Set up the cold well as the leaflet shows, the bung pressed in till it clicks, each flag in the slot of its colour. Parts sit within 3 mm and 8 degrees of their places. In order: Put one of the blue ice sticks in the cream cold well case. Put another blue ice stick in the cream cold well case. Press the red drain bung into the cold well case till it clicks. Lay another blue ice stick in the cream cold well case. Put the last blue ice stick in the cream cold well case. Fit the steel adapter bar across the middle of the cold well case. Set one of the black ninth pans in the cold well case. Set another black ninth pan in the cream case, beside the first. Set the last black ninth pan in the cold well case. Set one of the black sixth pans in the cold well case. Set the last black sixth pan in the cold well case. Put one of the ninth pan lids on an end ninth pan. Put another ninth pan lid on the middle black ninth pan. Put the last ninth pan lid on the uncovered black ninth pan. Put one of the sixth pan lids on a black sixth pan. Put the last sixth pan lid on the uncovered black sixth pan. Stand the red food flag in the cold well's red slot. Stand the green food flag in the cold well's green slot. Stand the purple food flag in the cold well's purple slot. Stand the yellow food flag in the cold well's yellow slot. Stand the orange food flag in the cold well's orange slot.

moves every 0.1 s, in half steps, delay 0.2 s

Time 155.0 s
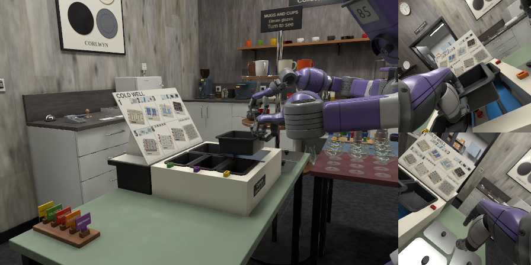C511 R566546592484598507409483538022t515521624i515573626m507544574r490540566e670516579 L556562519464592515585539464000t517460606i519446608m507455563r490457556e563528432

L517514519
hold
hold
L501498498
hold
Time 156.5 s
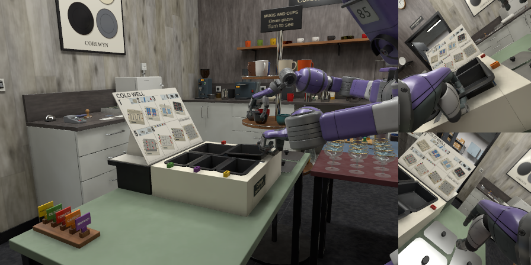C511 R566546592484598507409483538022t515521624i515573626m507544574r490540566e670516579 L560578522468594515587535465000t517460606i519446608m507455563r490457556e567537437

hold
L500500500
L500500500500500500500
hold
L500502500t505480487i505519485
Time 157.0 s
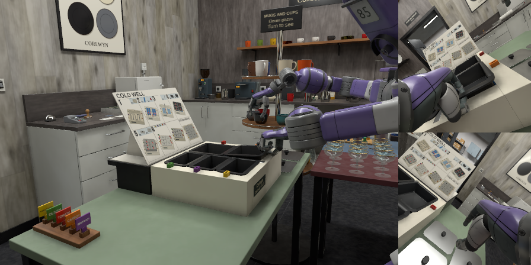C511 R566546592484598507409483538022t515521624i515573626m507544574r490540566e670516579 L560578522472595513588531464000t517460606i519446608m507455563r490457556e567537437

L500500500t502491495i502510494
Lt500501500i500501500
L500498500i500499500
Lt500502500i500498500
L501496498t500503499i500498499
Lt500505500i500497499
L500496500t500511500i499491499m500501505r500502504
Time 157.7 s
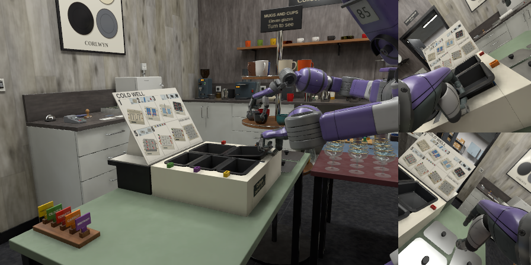C511 R566546592484598507409483538022t515521624i515573626m507544574r490540566e670516579 L560578522472595513588531464000t517462606i519443609m507455563r490457556e566537437

L500496500t499516500i498484499m500502507r500503506
L500496500t499521498i498483499m500502507r500502508
L500496500t498518499i498489500m499500506
L505484499t498512498i499495500m499500505r500500504
L513468494t500508497
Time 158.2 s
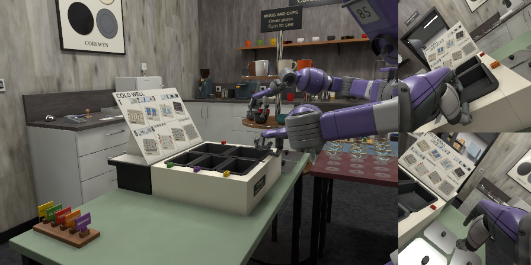C511 R566546592484598507409483538022t515521624i515573626m507544574r490540566e670516579 L560576522471595513588531465028t516484607i516424607m506457571r490460564e566536437

L506458482t501500498
L493460465498498499500t501497499e484472472
L476468443t501496499
L461476421498496496500
L452480409
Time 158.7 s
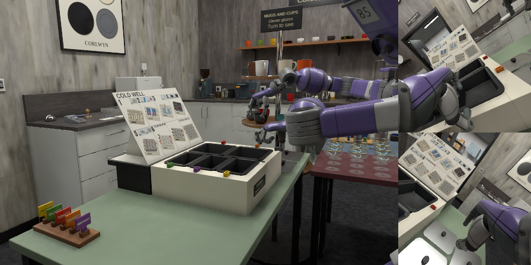C511 R566546592484598507409483538022t515521624i515573626m507544574r490540566e670516579 L560568517472595513588531465031t516485607i516422607m506457574r490460566e563531431

L448480404498496496500e481484395
L447480401498496496500e489478393
L447482401498494496500e496480393
L446482403e506486392
L447480405498496496500e513486396
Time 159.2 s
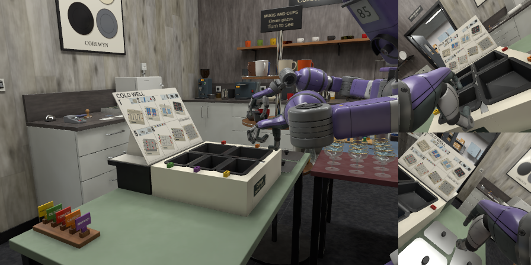C511 R566546592484598507409483538022t515521624i515573626m507544574r490540566e670516579 L547562492474596510590528467029t516484607i516422607m506457574r490460566e560527403

L448480404498494496500e520482396
L449480402498494496500e528484403
L449480402498496496500e535484407
L448482404499496497500e540482410
L446480403499496497500
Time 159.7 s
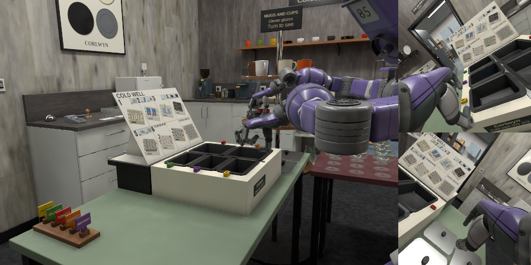C511 R566546592484598507409483538022t515521624i515573626m507544574r490540566e670516579 L532557463477597507593524471029t516484607i516422607m506457574r490460566e566523376

L446480403498496496500
L447480401498494496500
L448482404499494497500
L447480401499496497500
L448482404499496497500
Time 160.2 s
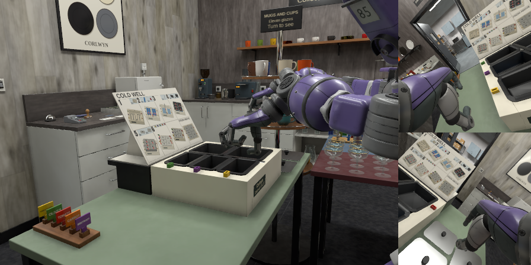C511 R566546592484598507409483538022t515521624i515573626m507544574r490540566e670516579 L520552439480598506594521475029t516484607i516422607m506457574r490460566e578520357

L450482407499496497500e534486467
L451482410499496497500
L460484427499496497500
L472490449
L485494470498498499500
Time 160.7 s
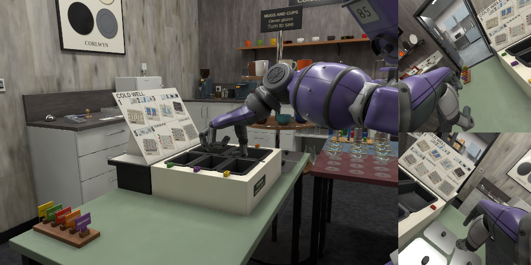C511 R566546592484598507409483538022t515521624i515573626m507544574r490540566e670516579 L507547414483598505596518478029t516484607i516422607m506457574r490460566e587518349

hold
L498500499
L499500502
hold
B503502494
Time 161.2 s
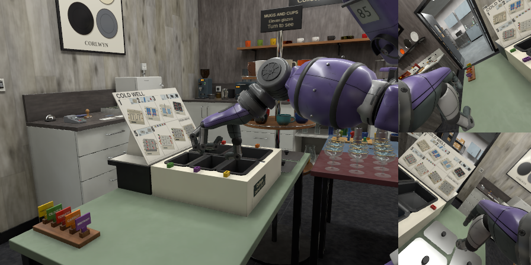C511 R566546592484598507409483538022t515521624i515573626m507544574r490540566e670516579 L504546408483599504596517479029t516484607i516422607m506457574r490460566e587518348

B508505479
B515510461
B521513447
B525515439
B526516436
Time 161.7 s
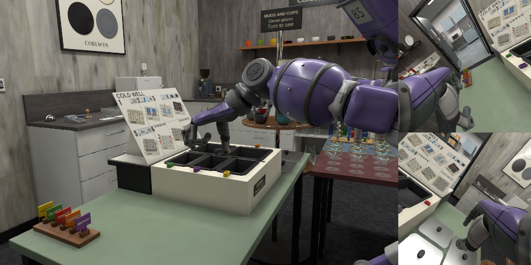C511 R574546600485598508413482547022t515521624i515573626m507544574r490540566e676516576 L495546423484599505594517469029t516484607i516422607m506457574r490460566e571518355

B522514443
B518512453
B511508470
hold
hold
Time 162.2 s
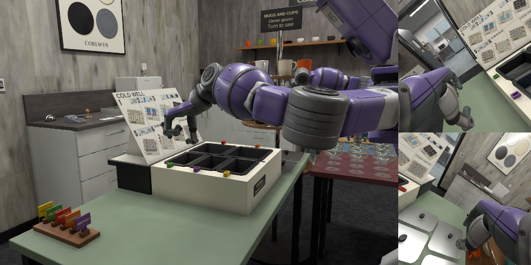C511 R592546613487598511424483563022t515521624i515573626m507544574r490540566e688516570 L479547455485599508586517452029t516484607i516422607m506457574r490460566e542518373

hold
hold
hold
hold
hold
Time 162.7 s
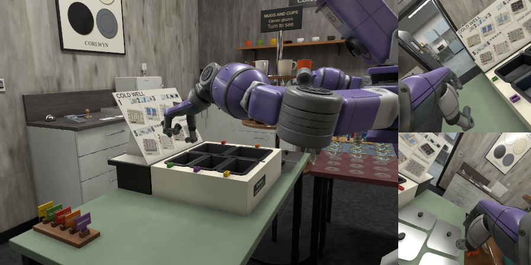C511 R592546613487598511424483562022t515521624i515573626m507544574r490540566e688516570 L480546455485599508586517452029t516484607i516422607m506457574r490460566e543518373

R498502499
R483514497500498500500t500494500i500506500
R466530491500494500500t500493500
R444548488500492500500
R429562483500490500500
R418568481500488500500i500501500
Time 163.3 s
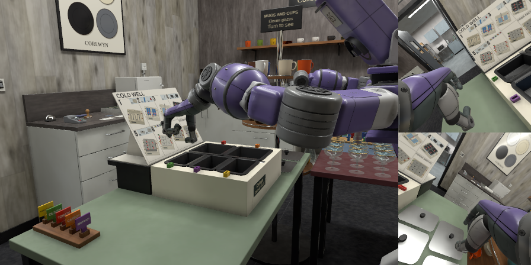C511 R583554611486598510421483559031t515515624i515579626m507544574r490540566e683517572 L480546455485599508586517452029t516484607i516422607m506457574r490460566e543518373

R418568481500488500500
R416570480500488500500
R415574479502488501500e422524505
R415572479502488501500e423520501
R416570480502488501500
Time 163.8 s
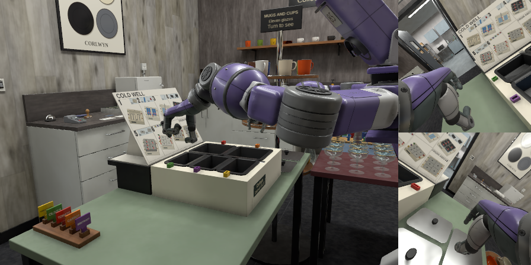C511 R561573605486599509415483550032t515514624i515579626m507544574r490540566e664523574 L480546455485599508586517452029t516484607i516422607m506457574r490460566e543518373

R420566482501488503500
R426562484501488503500
R444548488500492500500
R460534490500494500500
R481516496
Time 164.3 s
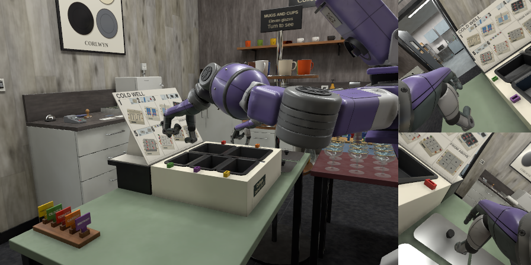C511 R542588601485599507411483541032t515514624i515579626m507544574r490540566e644530571 L480546455485599508586517452029t516484607i516422607m506457574r490460566e543518373

R494504499
hold
hold
R500514500t500503500i500497500
R500526500t500505500i500495500
R500534500t500505500i500495500
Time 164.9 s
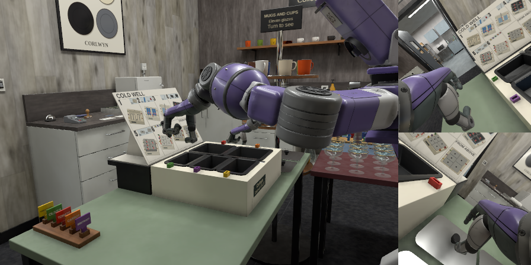C511 R541590600484598507410483541032t515514624i515579626m507544574r490540566e641532570 L480546455485599508586517452029t516484607i516422607m506457574r490460566e543518373

R501532503t500505500i500494500
R499526502t500504500i500494500
R500518500t500504500i500494500
Rt500504500i500494500
R500502500t500505500i500494500
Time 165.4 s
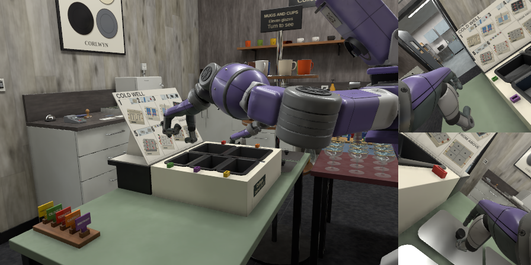C511 R540598601484599507410483541021t515521625i515570626m507544574r490540566e640535569 L480546455485599508586517452029t516484607i516422607m506457574r490460566e543518373

Rt500505500i500494500
Rt500505500i501493500
Rt500505500i500498500
Rt500502499i500496499
Rt500507498i501491497m500500499r500500499
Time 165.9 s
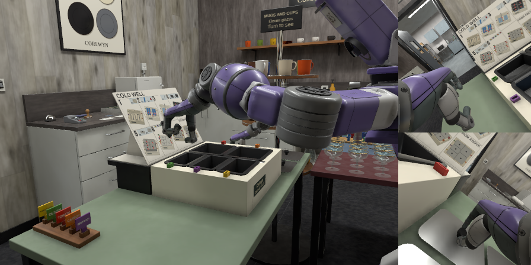C511 R540598600484598507410483541011t515527625i516563626m507544574r490540566e640535569 L480546455485599508586517452029t516484607i516422607m506457574r490460566e543518373

R500498500t501512496i502486495m500500497r500500497
R500488500t501515496i503484495
R500470500m500500497r500500497
R500446500m500500497r500500497
R500422500i502486495m500500497e513458510
R500402500m500500497r500500497
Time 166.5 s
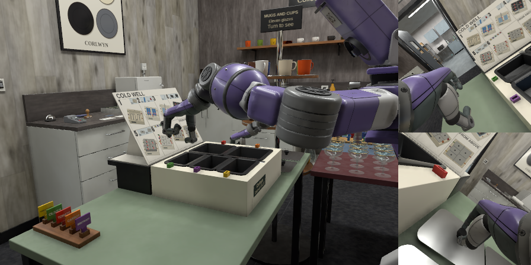C511 R541592600484598507410483541009t515528624i516560626m507544570r490540562e641533570 L480546455485599508586517452029t516484607i516422607m506457574r490460566e543518373

R498390499
R497402493t502516496m500500497r500501497
R490416485
R471438459m500500497r500501498
R452458432e464474490
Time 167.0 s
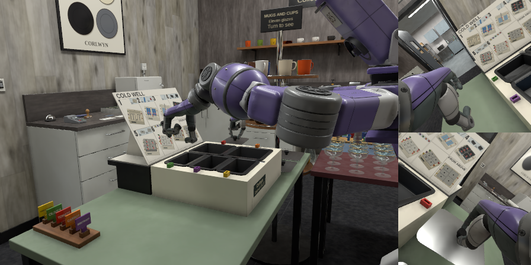C511 R540569600484598507410483541009t515528624i516560625m507544566r490541558e643522572 L480546455485599508586517452029t516484607i516422607m506457574r490460566e543518373

R442476414m500501498r500501499e453480486
R436488408e447490480
R435498405e438496475
R437498406e436496471
R437500406e434498465
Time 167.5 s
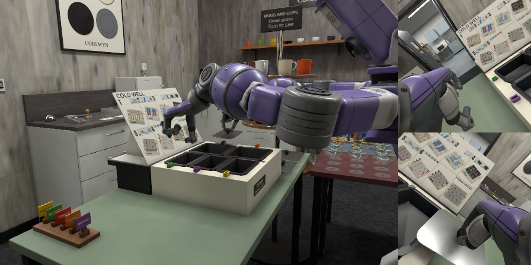C511 R525561577484599507410483541010t515528624i516560625m507545563r490542556e629518567 L480546455485599508586517452029t516484607i516422607m506457574r490460566e543518373

R434500404e430498458
R434498404e431496452
R437500406e430498446
R437498406502500501500t503516496i501487496r500501500e431498440
R437498406e433500432
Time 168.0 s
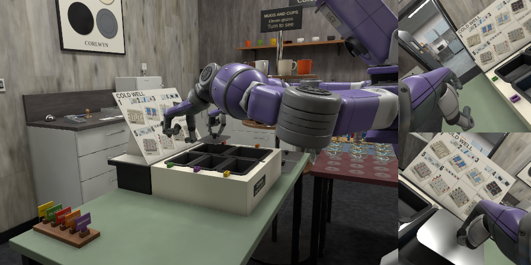C511 R507561551484599507410483541010t515528624i516560625m507545563r490542556e611517555 L480546455485599508586517452029t516484607i516422607m506457574r490460566e543518373

R435496405e432500422
R438498405e436498415
R439502410
R444500418
R457504435
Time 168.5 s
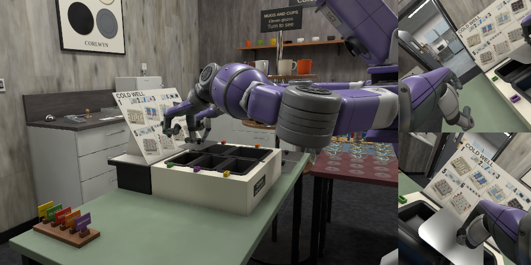C511 R491561526485599507410483541009t516529625i515561626m507545563r490543556e593517533 L480546455485599508586517452029t516484607i516422607m506457574r490460566e543518373

R472506458
R486504480
hold
R500498500
hold
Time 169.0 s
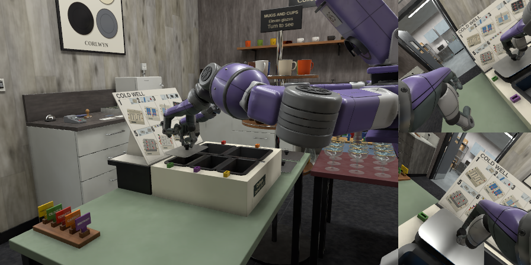C511 R484562516484599507410483541009t516529625i515561626m507545563r490543556e587519519 L480546455485599508586517452029t516484607i516422607m506457574r490460566e543518373

R500500500
R499508502502498501500
R496516502504498500500
R495518504507498500500t500514496i502485495
R496518502505498499500
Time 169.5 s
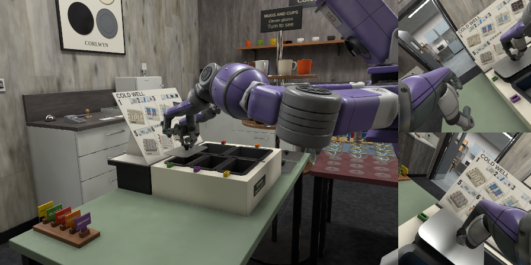C511 R484564516484598508410482540009t516529625i515561626m507545563r490543556e587520519 L480546455485599508586517452029t516484607i516422607m506457574r490460566e543518373

R497520501
R500518500502500501500
R502512497
R502504492500500500500
R500504496495500497500
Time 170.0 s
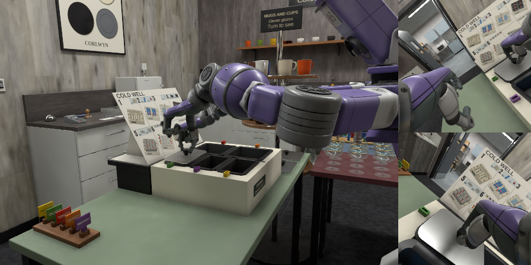C511 R483569517484598511410481538010t516528624i515561626m507545563r490543556e587522518 L480546455485599508586517452029t516484607i516422607m506457574r490460566e543518373

R498506499490500494500
R500506504491500495500
R500504504495500497500
hold
hold
